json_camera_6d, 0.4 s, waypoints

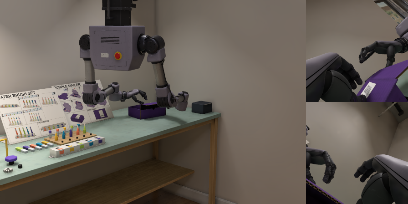R 50 -25 2970, -55 26 79, -24 -96 15, 72, tips 15 4 125, 24 90 125, 5 90 126, -15 91 122, -37 88 109. L -66 -11 2993, 73 59 35, -62 79 -4, 20, tips 16 -30 124, 22 -65 125, 5 -65 125, -12 -65 122, -32 -66 110. Base. Camera 693, 0 -98 -19
{"right": {"position": [0.050, -0.025, 2.970], "rotation": [-0.799, 0.110, -0.591, -0.240, -0.960, 0.146], "gripper": 0.072, "thumb": [0.015, 0.004, 0.125], "index": [0.024, 0.090, 0.125], "middle": [0.005, 0.090, 0.126], "ring": [-0.015, 0.091, 0.122], "little": [-0.037, 0.088, 0.109]}, "left": {"position": [-0.066, -0.011, 2.993], "rotation": [0.295, 0.188, -0.937, -0.616, 0.787, -0.036], "gripper": 0.020, "thumb": [0.016, -0.030, 0.124], "index": [0.022, -0.065, 0.125], "middle": [0.005, -0.065, 0.125], "ring": [-0.012, -0.065, 0.122], "little": [-0.032, -0.066, 0.110]}, "base": [0.000, 0.000, 0.000]}

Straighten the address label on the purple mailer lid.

{"right": {"position": [0.049, -0.045, 2.966], "rotation": [-0.799, 0.110, -0.591, -0.240, -0.960, 0.146], "gripper": 0.071, "thumb": [0.015, 0.005, 0.125], "index": [0.025, 0.090, 0.125], "middle": [0.005, 0.090, 0.126], "ring": [-0.015, 0.090, 0.122], "little": [-0.037, 0.090, 0.108]}, "left": {"position": [-0.066, -0.006, 2.993], "rotation": [0.295, 0.188, -0.937, -0.618, 0.785, -0.037], "gripper": 0.029, "thumb": [0.016, -0.021, 0.125], "index": [0.022, -0.065, 0.125], "middle": [0.005, -0.065, 0.125], "ring": [-0.013, -0.065, 0.122], "little": [-0.032, -0.066, 0.110]}, "base": [0.000, 0.000, 0.000]}
